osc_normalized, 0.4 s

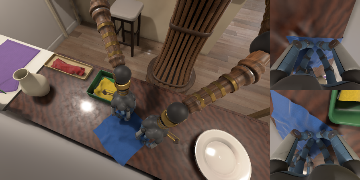R 853 -234 22, 35 13 -93, -68 71 -16, 20, tips 0 -20 179, 18 0 178, 0 20 178, -19 0 179. L 928 -93 24, 33 -31 -89, 82 56 11, 20, tips 0 20 179, 19 0 178, 0 -20 179, -20 0 179. Base. Camera 1036 -112 745, -44 -15 -88, -35 93 2

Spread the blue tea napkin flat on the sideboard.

[-0.008, 0.027, 0.000, 0.000, 0.000, 0.000, 0.80, 0.000, 0.000, 0.000, 0.006, 0.000, 0.005, 0.000, 0.000, 0.000, 0.000, 0.000, 0.000, -0.020, 0.041, 0.000, 0.000, 0.000, 0.000, 0.79, 0.000, 0.000, 0.000, 0.007, -0.002, 0.006, 0.000, 0.000, 0.000, 0.000, 0.000, 0.000, 0.000, 0.000, 0.000]
